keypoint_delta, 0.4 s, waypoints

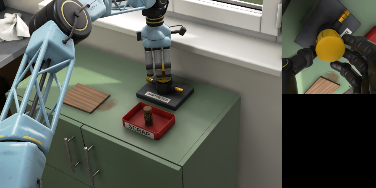R -21 901 1336, 0 100 -8, 1 -8 -100, 44, tips 0 -33 175, 30 33 179, 0 34 179, -30 15 174. Camera 1815, -6 60 80, 100 9 0

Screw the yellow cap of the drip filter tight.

R499500497490501516517498484t500491500i500507499m500507499r500522504
